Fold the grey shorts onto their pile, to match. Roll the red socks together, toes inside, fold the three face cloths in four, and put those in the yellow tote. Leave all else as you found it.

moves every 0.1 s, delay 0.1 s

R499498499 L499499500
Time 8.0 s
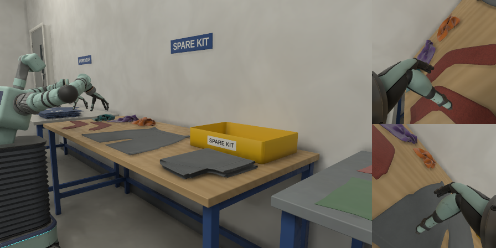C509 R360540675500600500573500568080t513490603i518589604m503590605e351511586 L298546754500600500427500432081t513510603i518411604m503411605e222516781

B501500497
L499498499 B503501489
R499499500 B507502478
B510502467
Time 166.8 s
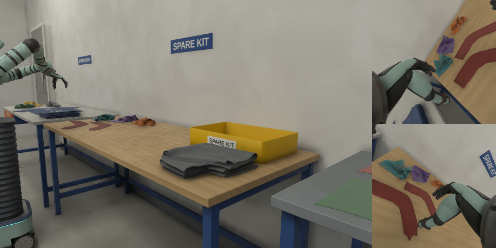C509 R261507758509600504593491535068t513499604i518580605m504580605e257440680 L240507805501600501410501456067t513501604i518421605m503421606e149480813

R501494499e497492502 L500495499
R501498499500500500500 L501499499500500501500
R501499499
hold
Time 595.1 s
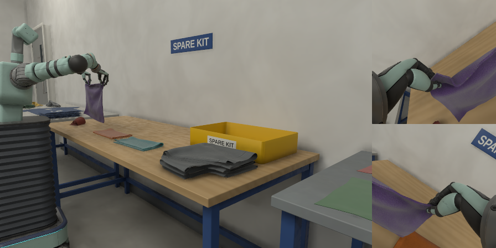C509 R359501704489594531574487566000t511531605i518537604m503539606e360474601 L319501746524597495431514429000t513467605i518458606m502460605e237469781

R488504509498500499500 L487506511492501494500
R488504508498501499500 L488506510492501494500
R488504508498501499500 L488506510492501494500
R488504508498500499500 L488507509493501494500
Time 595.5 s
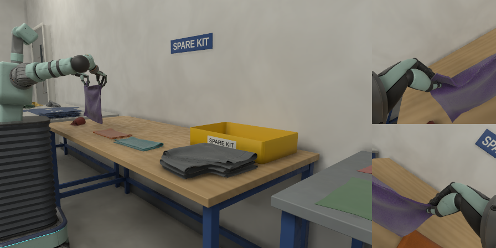C509 R355504707490595529574488566000t511531605i518537604m503539606e360474607 L315504750532593484431512429000t513467605i518458606m502460605e224474784

R488504508498500499500 L488507509493501494500
R489504507 L488506510492501494500
R489504507498501499500 L489506510492501493500
R488504508 L489506509492501493500
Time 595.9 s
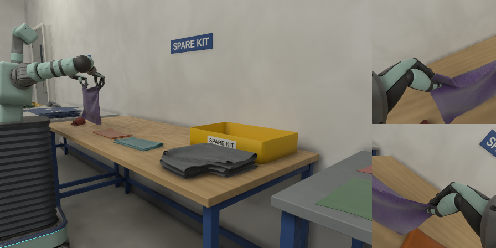C509 R351506711492596526575488566000t511531605i518537604m503539606e361473613 L311507753539588475431511429000t513467605i518458606m502460605e210477784

R489503508498500499500 L488506509493501494500
R490504507498500499500 L489506509493500494500
R491503505 L491505507494500495500
R493501503499500499500 L493503505496501497500
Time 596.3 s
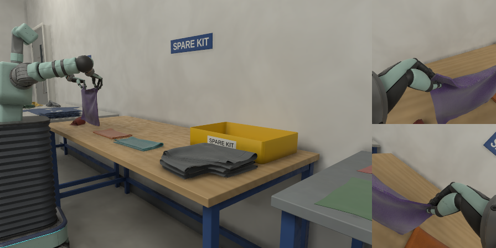C509 R346508715493597523575490565000t511531605i518537604m503539606e360473620 L306511758548579463431509428000t513467605i518458606m502460605e198477782

hold
R499499499 L499499499499500499500
hold
hold
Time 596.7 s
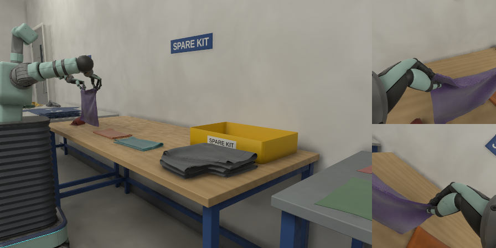C509 R344509716494597522575489565000t511531605i518537604m503539606e360473622 L304512760551576460431508428000t513467605i518458606m502460605e194476781

hold
hold
hold
L500499498
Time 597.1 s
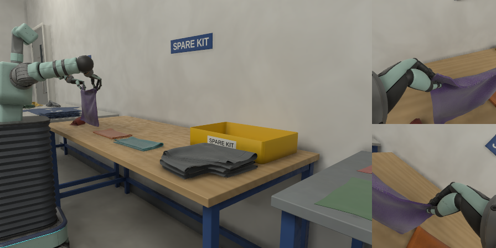C509 R344509716494597522575490565000t511531605i518537604m503539606e360473622 L304512760551576460431508428000t513467605i518458606m502460605e194476781

hold
hold
hold
hold
hold
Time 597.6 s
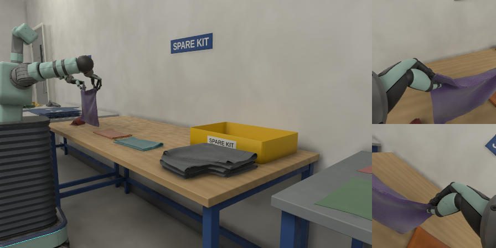C509 R344509716494597522575490565000t511531605i518537604m503539606e360473622 L304512760551576460431508428000t513467605i518458606m502460605e194476781

hold
R503502501 L502502501
R506505504 L505507505500500501500
R510508506499500501500 L508511508
R513511508 L510514511499501501500
